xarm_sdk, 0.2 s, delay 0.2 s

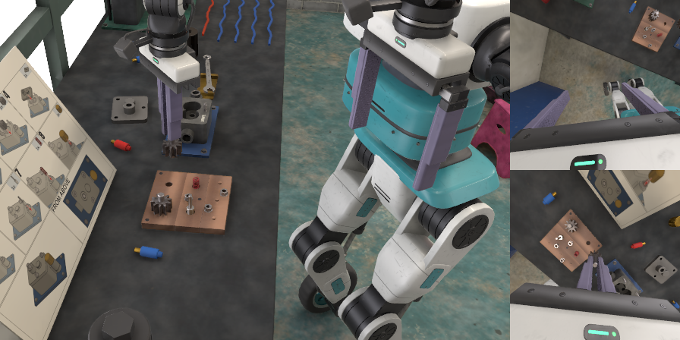R 532 -84 116, 0 0 -100, 18 -98 0, 11. L 370 310 305, 0 0 -100, 0 -100 0, 128. Base. Camera 802 740 727, -37 -68 -63, -90 44 6
right.set_servo_cartesian([532.2, -83.8, 116.0, 179.9, -0.2, 10.6])
right.set_gripper_position(72)
left.set_servo_cartesian([370.3, 309.7, 304.7, 179.9, 0.0, 0.0])
left.set_gripper_position(850)
base.move(0.0, 0.0, 0.0)

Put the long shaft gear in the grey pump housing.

right.set_servo_cartesian([484.8, -152.0, 153.9, 179.9, 0.1, 10.5])
right.set_gripper_position(0)
left.set_servo_cartesian([370.1, 309.8, 304.7, 180.0, 0.0, 0.0])
base.move(-0.1, 0.0, 0.0)
